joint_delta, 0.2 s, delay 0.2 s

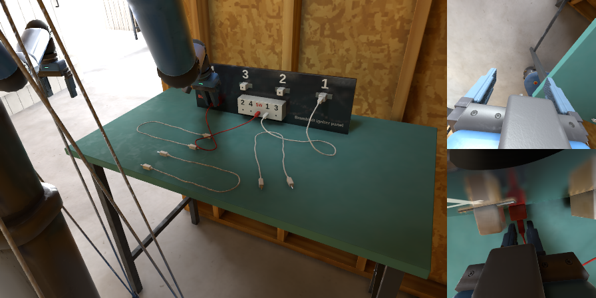R joints -11 29 59 -10 -71 30, 668 -143 61, 32 -10 -94, -31 -95 0, 22. L joints 22 27 78 0 -104 -22, 557 407 131, 0 0 -100, 0 -100 0, 94. Torso joints 804. Base. Camera -411 -448 546, 82 21 -53, 21 -98 -7

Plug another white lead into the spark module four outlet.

R499495514499490502500 L500500501500500500500 B500500500
